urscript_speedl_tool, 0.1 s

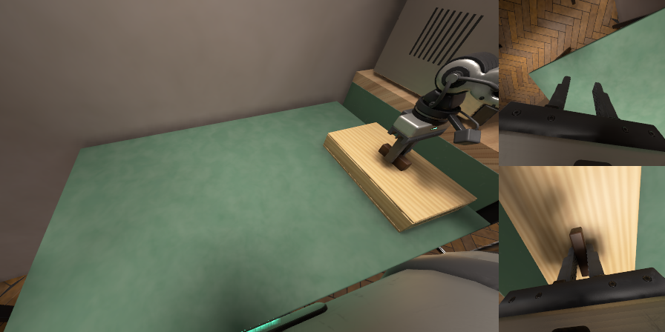R 384 342 337, 0 100 0, -95 0 -31, 18. L -402 243 69, 0 100 0, 33 0 94, 40. Base. Head -17 49. Camera 414, 0 75 66, 100 0 0

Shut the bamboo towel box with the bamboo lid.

speedl(in_tool([-0.003, 0.010, -0.010, 0.00, 0.00, 0.00]), a=5) # right
rq_move(126) # right
speedl(in_tool([0.000, 0.000, 0.000, 0.00, 0.00, 0.00]), a=5) # left
rq_move(162) # left
set_base([0.000, 0.000, 0.00])
set_head([0.00, 0.00])
